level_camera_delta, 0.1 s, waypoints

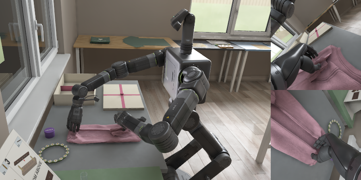R -303 777 1158, -21 93 31, 6 33 -94, 26, tips 15 26 124, 21 67 125, 4 68 126, -13 68 121, -27 70 109. L -30 764 1170, -5 94 34, 14 35 -93, 29, tips 15 -25 124, 21 -69 125, 4 -69 125, -13 -70 122, -28 -72 109. Base. Camera 812, 2 41 91, 100 -5 0

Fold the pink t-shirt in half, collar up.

R505472505485510494507t500496500i500504500m500504500r500504500l500504500 L505477482483495496507t500503500i500497500m500497500r500498500l500498500 B499500500
